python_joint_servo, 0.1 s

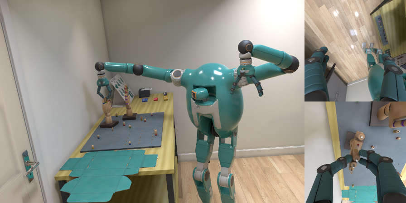R joints 58 101 -41 51 97 -104 -153, 332 -711 1088, -2 2 -100, -55 84 3, 14, tips 0 -16 143, 12 16 146, -12 15 145. L joints 95 92 -50 107 -65 112 -45, 368 348 1178, 0 0 -100, 0 -100 0, 126, tips 0 75 145, 12 -74 147, -12 -74 147. Torso joints 477. Base. Camera 1792 761 1560, -79 -56 -26, -55 82 -11
right.servo_j([1.018, 1.767, -0.715, 0.898, 1.691, -1.822, -2.666])
right.gripper.move(0.014)
right.move_thumb(0.000, -0.016, 0.143)
right.move_index(0.012, 0.016, 0.146)
right.move_middle(-0.012, 0.015, 0.145)
left.servo_j([1.650, 1.607, -0.877, 1.870, -1.136, 1.962, -0.791])
left.gripper.move(0.126)
left.move_thumb(0.000, 0.075, 0.145)
left.move_index(0.012, -0.074, 0.147)
left.move_middle(-0.012, -0.074, 0.147)
torso.move(0.477)
base.move(0.000, 0.000, 0.000)

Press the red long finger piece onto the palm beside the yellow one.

right.servo_j([1.018, 1.766, -0.716, 0.898, 1.690, -1.822, -2.665])
right.gripper.move(0.022)
right.move_thumb(0.000, -0.020, 0.145)
right.move_index(0.012, 0.019, 0.147)
right.move_middle(-0.012, 0.019, 0.146)
left.servo_j([1.649, 1.607, -0.877, 1.869, -1.136, 1.962, -0.792])
